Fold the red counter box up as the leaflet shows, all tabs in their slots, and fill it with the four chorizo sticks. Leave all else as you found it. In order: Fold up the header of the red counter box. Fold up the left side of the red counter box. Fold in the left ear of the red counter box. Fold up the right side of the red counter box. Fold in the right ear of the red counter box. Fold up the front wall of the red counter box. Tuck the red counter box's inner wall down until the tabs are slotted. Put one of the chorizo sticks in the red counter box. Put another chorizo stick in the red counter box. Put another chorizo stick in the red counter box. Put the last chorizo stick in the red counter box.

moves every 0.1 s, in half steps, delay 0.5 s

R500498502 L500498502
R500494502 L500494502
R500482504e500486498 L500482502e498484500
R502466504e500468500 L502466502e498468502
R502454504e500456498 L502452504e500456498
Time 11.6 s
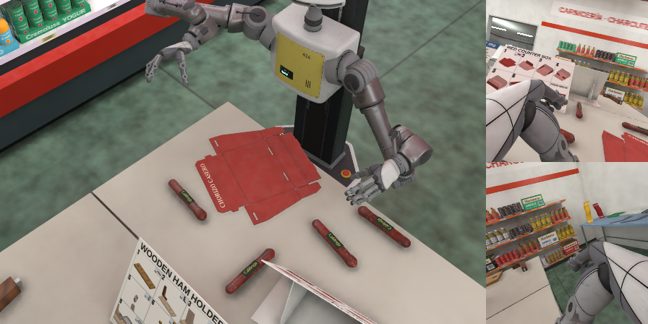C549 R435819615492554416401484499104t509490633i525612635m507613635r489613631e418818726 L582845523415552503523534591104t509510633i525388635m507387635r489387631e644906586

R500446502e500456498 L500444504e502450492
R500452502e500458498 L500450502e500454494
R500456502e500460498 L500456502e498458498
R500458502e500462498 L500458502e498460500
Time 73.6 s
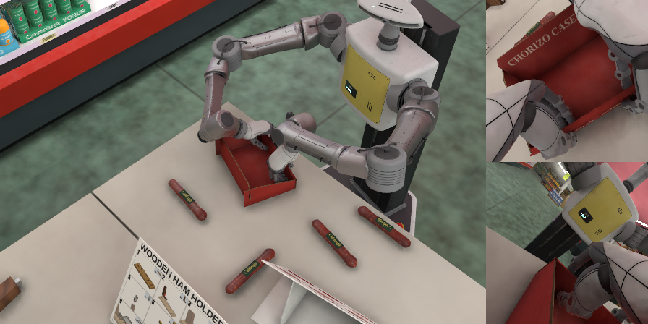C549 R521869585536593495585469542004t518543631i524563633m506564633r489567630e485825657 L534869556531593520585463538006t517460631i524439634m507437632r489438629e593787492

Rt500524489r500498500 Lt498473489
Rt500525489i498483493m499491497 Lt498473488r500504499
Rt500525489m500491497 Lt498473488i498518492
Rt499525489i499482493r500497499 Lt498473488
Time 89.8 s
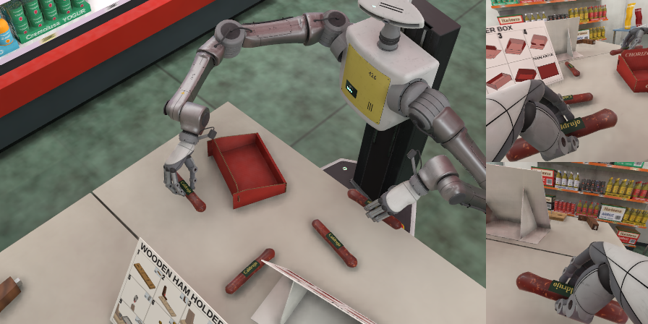C549 R453857529521588458422489439026t515528634i525569636m506570635r488569632e487802648 L596853511463588530573507568026t515471634i525430635m507428635r489430632e708860518

Rt502528491r500495498 L419466552502510502500t502472491e367466454
Rt502528491 L413472554502510502500t502472491e345502466
Rt502528491 L406480561502512500500t502472491e331514478
Rt502528490r501496499 L396488567502514498500t502472491r500507497e324516497
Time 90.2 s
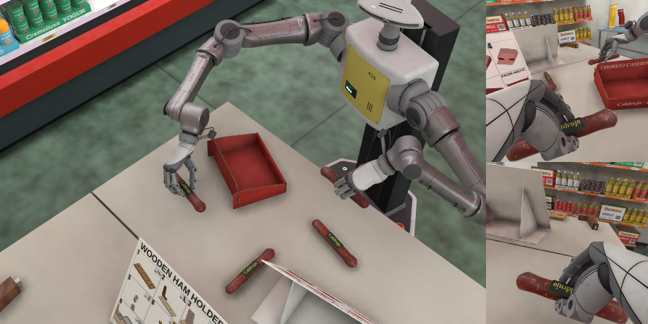C549 R453857528521588457422489439026t515528634i525569636m506570635r488569632e487801648 L571842526469589535580504560026t515471634i526430635m507428635r489430632e678834487

Rt502528490 L388496573502514498500t502472491e330522511
Rt502528491 L386500575502514500500t502472491e341522528
Rt502528491 L388504573500514500500t502472490r500506498e357520538
Rt501528491 L388506573500514500500t502472490r500505498e367516548
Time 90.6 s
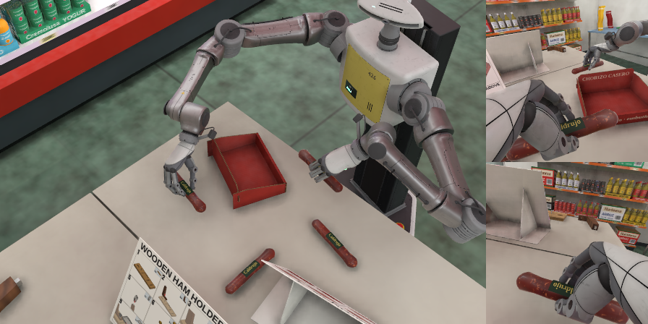C549 R453857528521588458422489439026t515528634i525569636m506570635r488569631e487801648 L555837535472588538584503554026t515471634i526430635m507428635r489430632e656829479

Rt501528491 L396524569502512500500t502472490
Rt501528491 L415558556502510500500t502472491
Rt501528491 L445576537500508502500t502472491
Rt501528491 L476574519t502473491
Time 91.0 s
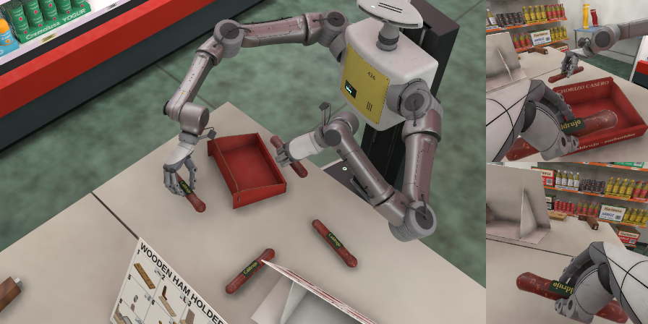C549 R453857528521588457422490439025t515528634i525569636m506570635r489569631e487801648 L531837550479588542589500545026t515471634i526430635m507429635r489430631e619832481

Rt501528491 L496554506t502472491
Rt501528491 L502526502t502472491
Rt501528491 Lt502472491
Rt501528491 Lt502472491
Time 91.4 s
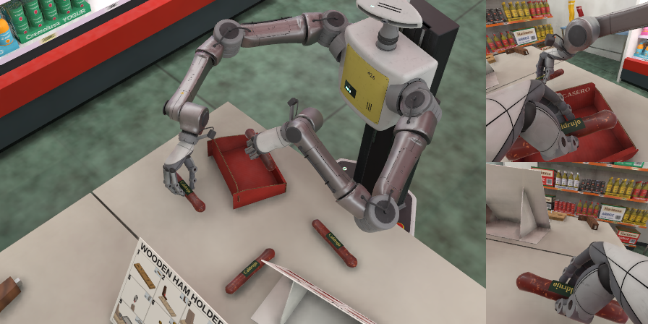C549 R453857529522588457422490439025t515528634i525569636m506570635r489569631e487801648 L509849564485589544593498536025t515471634i526430635m507428635r489429631e595840492

Rt501528491 Lt502472490
Rt501528491 Lt502472490e500490496
Rt501528491 Lt502472490e503450480
Rt501528491 Lt502472491e507416470
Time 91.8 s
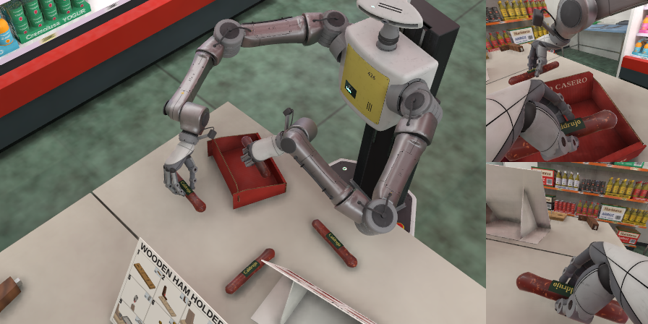C549 R453857529521588457422489439025t515528634i525569636m506570635r489569631e487801648 L509856564484588544593499536025t515471634i526430635m507428635r489429631e597844493

Rt501528491 Lt502473491e507404472
Rt501528491 Lt502473491e503400480
Rt501528491 Lt502472491e502400486
Rt501528491 Lt502472491e500400492
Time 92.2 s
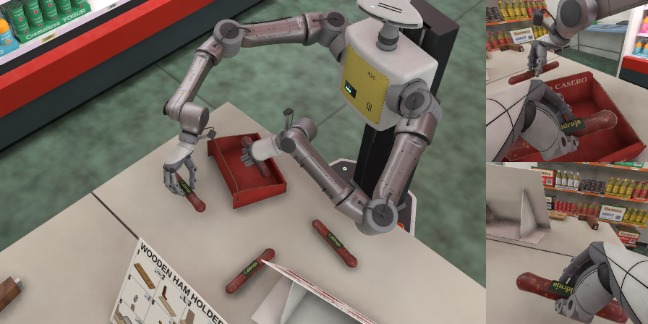C549 R453857529521588457422490439025t515528634i525569636m506570635r489569631e487801648 L508856564483588544593500536025t515471634i526430635m507428635r489429631e597840491

Rt501528491 Lt502472491e498400500
Rt501528491 Lt502472490e496406506
Rt501528491 Lt502472490i497514496e494420510
Rt501528491 Lt502472490
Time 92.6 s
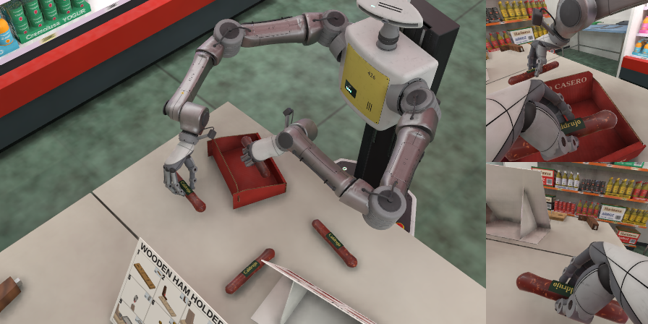C549 R453857529521588457422489439025t515528634i525569636m506570635r489569631e487801648 L508856564483588544593500536025t515471634i526430635m507428635r489429631e598824487

Rt501528491 Lt502472491i498514496
Rt501528491 Lt502473491
Rt501528491 Lt502473491
Rt501528491 Lt501473491
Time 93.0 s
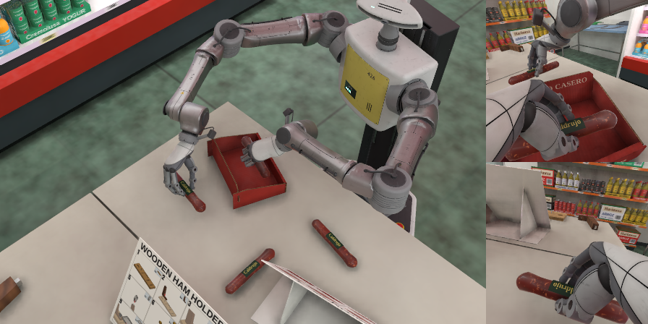C549 R453857529521588457422489439025t515528634i525569636m506570635r489569631e487801648 L508856564483588544593500536025t515471634i526430635m507428635r489429631e598798487

Rt501528491 L502508502t501473491e496500502
Rt501528491 L502530502500498500500t501473491
Rt501528491 L502544500t501473491
Rt501528491 L502544500t501473491
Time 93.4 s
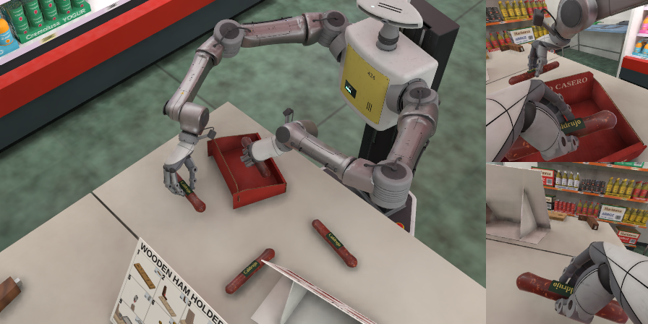C549 R453857529521588457422490439025t515528634i525569636m506570635r489569631e487801648 L508856564483588544593499536025t515471634i525430636m507428635r489430631e598797487

Rt501528491 L502534502t501473491
Rt500528491 L502524502t501473491
Rt500528491 L502514502t500484496i499508498m500504499r500503499
Rt500528491 Lt500498500i500501500m500501500r500501500
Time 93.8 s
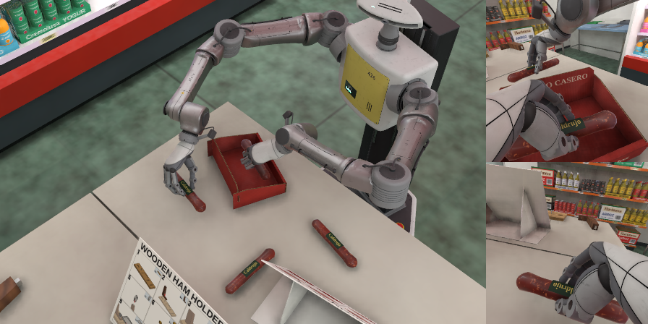C549 R453857529521588457422489439025t515528634i525569636m506570635r489569631e487801648 L508861564483588544593499537025t515471634i525430636m507428635r489430631e597797487

Rt500528491 Lt500501500i500499500m500499500r500499500
Rt500528491 L502500502
Rt500528491 Li500499500m500499500r500499500
Rt500528491r499495498 Lt500500499i500499500m500499500r500499500
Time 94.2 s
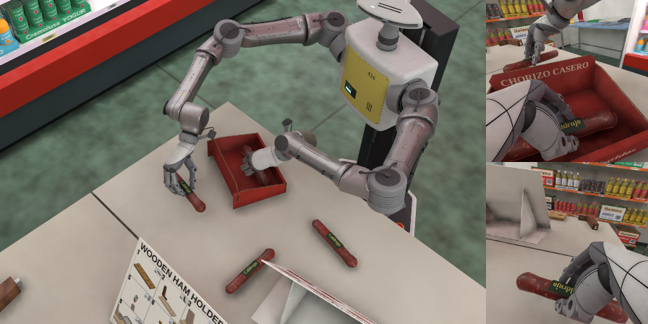C549 R453857529521588457422489439025t515528634i525569636m506570635r489569631e487801648 L508868564483588544593499537026t515471634i525430635m507428635r489429631e596803487

Rt500528491 Lt500503500i500496500m500496500r500496500
Rt500528491r500495498 Li500495500r500495500
Rt500528491 Lt500502500m500498500r500495500
Rt500528491r500496499 Li500499500m500501500
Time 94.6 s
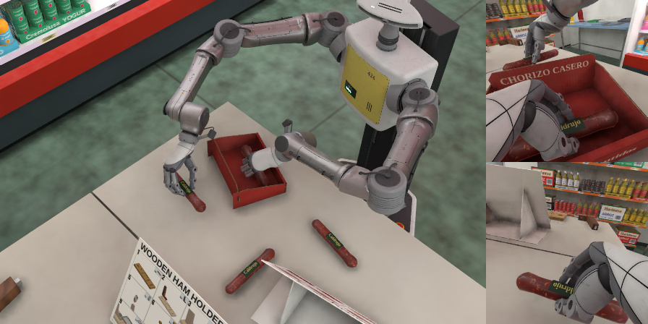C549 R453857529521588457422489439025t515528634i525569636m506570635r489569631e487801648 L508869564483588544593499537030t515473634i526429636m507427635r488428631e596804487

Rt500528491 Li500501500
Rt500528491
R502480502t500528491 L502492502
R502444502t500528491m501493497 L502482502
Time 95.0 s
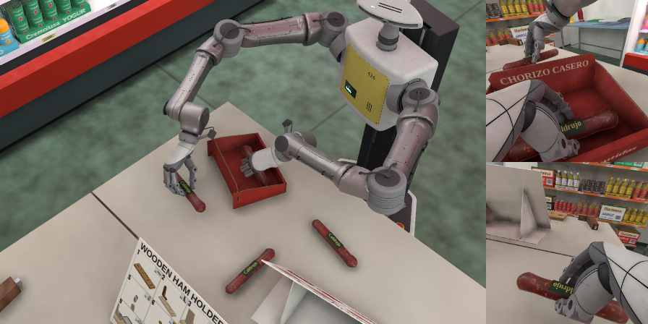C549 R453857529521588457422489439025t515528634i525569636m506570635r489569631e487801648 L508869564483588544593499537036t514476634i526424636m507423635r489424631e596804487

R512410508t500528491 L502464502r500501500
R533394519500504500500t500528491 L502442502t500499500i500499500
R559404532498510502500t500528491 L502424502i499499500
R589436550498516504500t500528491r501495498e529374541 L502416502m500499500
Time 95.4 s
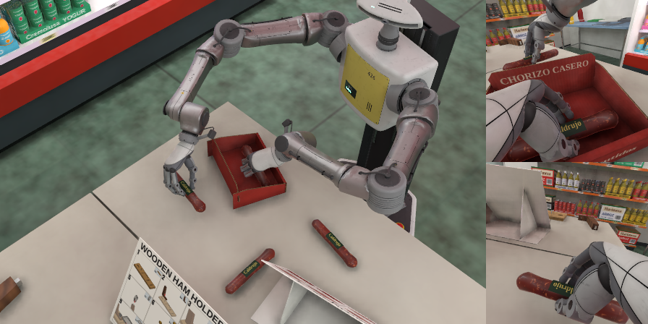C549 R453857529521588458422490439025t515528634i525569636m506570635r488569631e487801648 L508869564483588544593499537035t514476634i526425636m507425635r489423631e596804487

R610470561498518504500t500528491 L514418488500498500500t500502500i499497500m500496500r500497500
R616490567500518504500t500528491 L537424457498496500500t499506500i500494500m500493500r500493500
R618506567500520504500t500528491r500496499 L558440430496494500500
R616520563500520504500t500528491 L572466414496494500500e611476473
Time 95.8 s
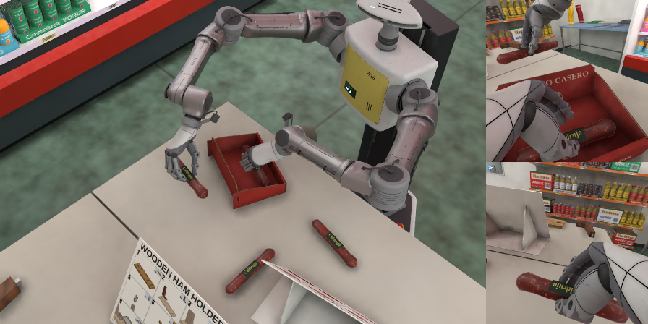C549 R459836532519588456419488442025t515528634i525569636m507570635r488569631e488784654 L508857564483588544593499537035t514476634i525424636m507425635r489424631e598796487

R597546553502516504500t500528491 L578486406494494500500t500501500
R567582538502510504500t500528491 L577494404494494500500
R537598521502506502500t500528491 L578498406494492500500
R516588510t500528491 L578504406494492500500
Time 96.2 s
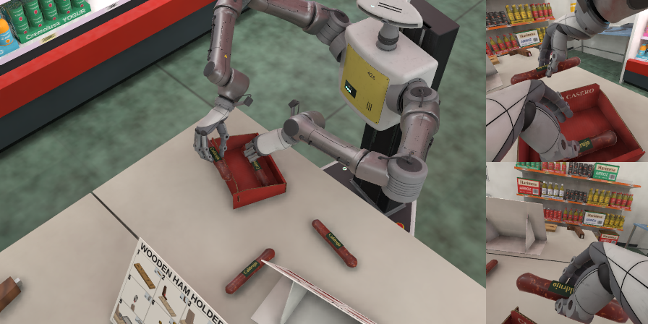C549 R480832544511587451413484453025t515528634i525568636m507570635r489569631e496762661 L514842557482589542592500539043t514479634i525420636m507420635r489419631e605789486

R506558504t500528491 L578512408494492500500
R504524504t500528491 L578522410494492500500
Rt500528491r500495498 L578528410492492500500
R500498504t500528491 L576532412492490500500
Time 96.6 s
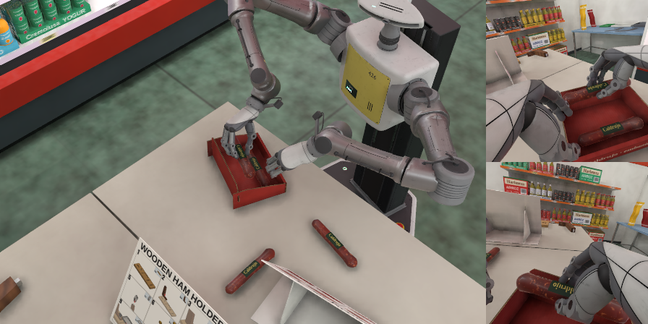C549 R497845554502586450409481463025t515528634i525568636m507570635r489570631e497760660 L530839537478590537590503544047t513481634i525418636m507418635r489417631e632785481

Rt500528491 L572538414494490498500
Rt500528491r500496499 L570546414494492498500
Rt500528491 L562546424
Rt500528491 L547542445498498500500
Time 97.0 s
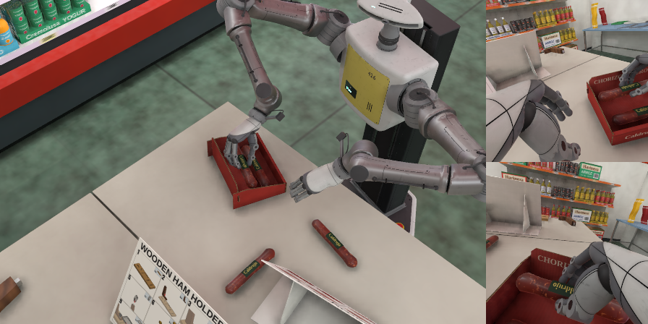C549 R499856554502587450409481463025t515528634i525568636m507570635r489570631e493769656 L549843513475592531586507550047t513481634i525418636m507418635r489417631e666785484

Rt499528491 L529530467
Rt499528491 L514514488
Rt499528491
Rt499528491
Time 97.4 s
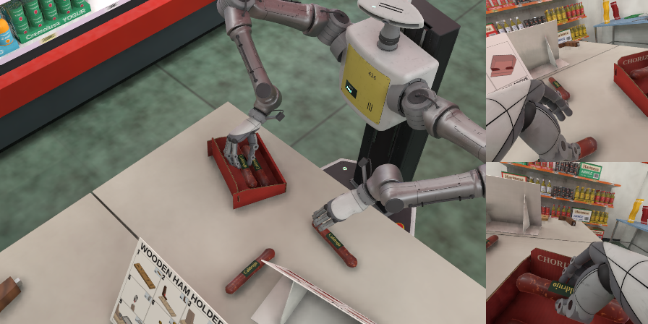C549 R498856554502587450409481463025t515528634i525568636m507570635r489570631e493769656 L564853494474593526583508555047t513481634i525418636m507418635r489417631e682784491

Rt499528491
Rt499528491
Rt499528491m499492497
Rt499528491
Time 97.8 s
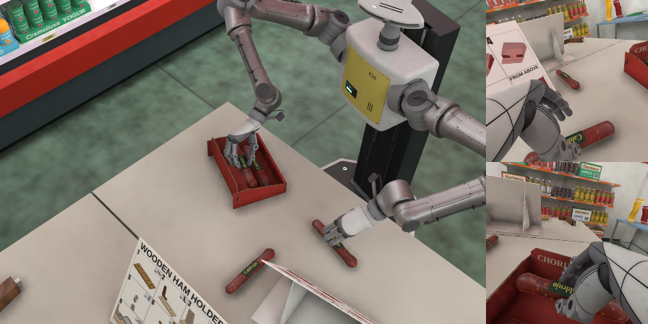C549 R498856554502587450409481463025t515528634i525568636m507570635r489570631e493769656 L568857489474593526583508555047t513481634i525418636m507418635r489417631e684784493

Rt499528491
Rt499528491
Rt499528491
Rt499528491
R502500502t499528491 L500500504
R500518504t499528491 L498518498500498500500
R498538504500502500500t499528491e492528484 L498540492
R498544502t499528491e491532480 L498548494
R502540502t499528491e492532482 L502544498
R502530504t499528491e494526486 L502530502
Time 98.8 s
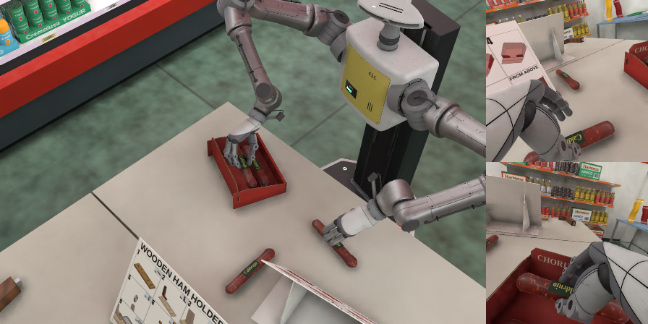C549 R498856554502587450409481463025t515528634i525568636m507570635r489570631e493769655 L568857490474593525583508555047t513481634i525418636m507418635r489417631e684784492

R502520504t499528491 L502516504t500498500i500502500m500501500r500501500
R498510502498500502500t499528491 L502506504t501495500i500506500m500505500r500504500
R496506500t499522493i498488496m500494498
Rt499509498i499495499m500498499r500498499 Lt501496500i500506500m500505500r500504500
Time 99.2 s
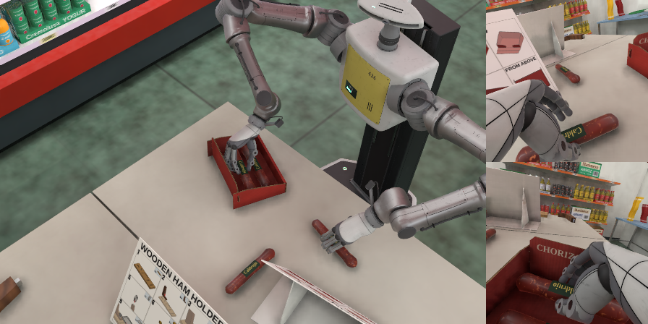C549 R498865554502587451409481464025t515528634i525568636m507570635r489570631e491776652 L567867488474593526583508556047t513481634i525418636m507418635r489417631e680786490

R498502502t500499500i500501500m500501500r500500499 Lt501496500i500506500m500505500r500504500
Rr500501500 Li500506500m500505500r500504500
Ri500501500m500501500r500501500 Lt501496500i500506500m500505500r500504500
Rt500499500i500501500r500501500 Lt500501500i500502500m500505500r500504500
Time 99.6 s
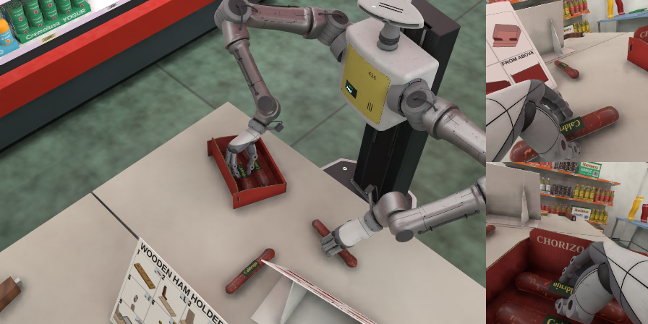C549 R497869554501586450409480464025t515528634i525568636m507570635r489570631e491779652 L567870488474593525583508556039t514477634i525423636m507422635r489420631e680787489

Rt500498500i500503500m500503500r500503500 Lm500505500r500504500
Rt499496500i500505500m500505500r500504500 Lt500499500i500503499m499500500r500505500
Rm500506500 Lt501487498i499508498m500501499r500507500
Ri500502500r500502500 Lt502476494i498513496m500504498r500507500
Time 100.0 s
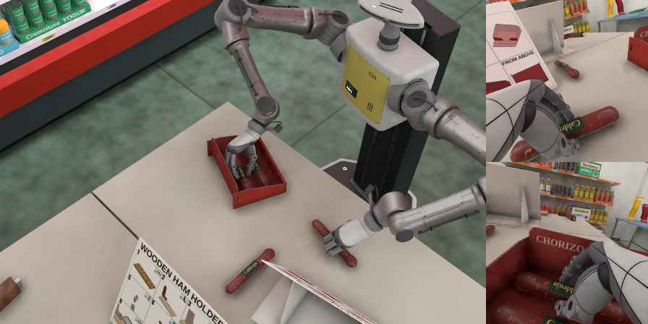C549 R497869554501586450409480464029t514526634i525570636m507572635r488571631e490779652 L568870488474593525583508556031t514475634i525428636m507427635r489424631e679787489

Rm500504500 Lt503469490i498517495m500508497r500503499
Ri500499500 Lt503470490r500505499
Rt499496500i500502500m500505500r500503500 Lt503471490i498517494r500505498
R498494510502500494500t499493500i500507500m500508500r500506500 Lt503471491
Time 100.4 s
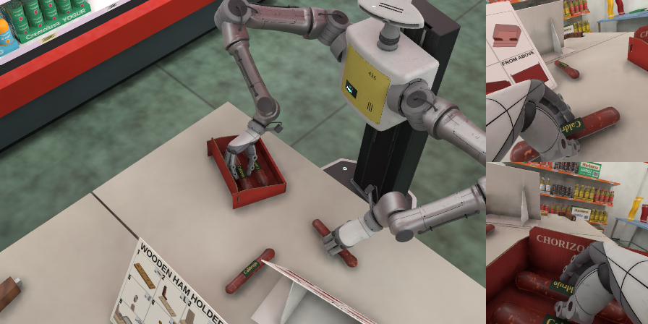C549 R497869554501587450409480464034t514524634i525574636m507574635r488574631e491779651 L567870488474593525583508556030t514476634i525430636m506429636r489429631e679787489

R494492516506498486500t498489499i500510499m499513499r500509500 Lt503471491m499508497
R496492514504498488500t498487500i500511500m499515499r500511500 Lt503471490
R502496510t498485499i500511500m499517499r500511500 Lt503471490
R510498506t498484499i500510500m499517499r500511500 Lt503471490
